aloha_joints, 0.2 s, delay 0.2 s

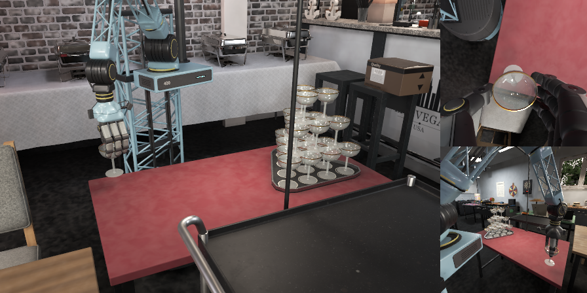R joints 55 36 3 115 -3 29 -46, 415 -476 165, 0 0 -100, 100 -7 0, 79, tips 0 -49 176, 30 43 179, 0 53 178, -30 45 179. Torso joints 551. Base. Camera 1633 -998 689, -70 61 -39, 66 75 -1
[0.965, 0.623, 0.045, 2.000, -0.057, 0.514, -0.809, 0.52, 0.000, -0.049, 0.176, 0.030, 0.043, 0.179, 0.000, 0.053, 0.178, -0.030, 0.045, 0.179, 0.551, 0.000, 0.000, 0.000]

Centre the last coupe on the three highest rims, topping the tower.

[0.808, 0.515, 0.044, 2.058, -0.045, 0.567, -0.664, 0.42, 0.000, -0.042, 0.176, 0.030, 0.038, 0.179, 0.000, 0.048, 0.178, -0.030, 0.041, 0.179, 0.551, 0.000, 0.000, 0.000]
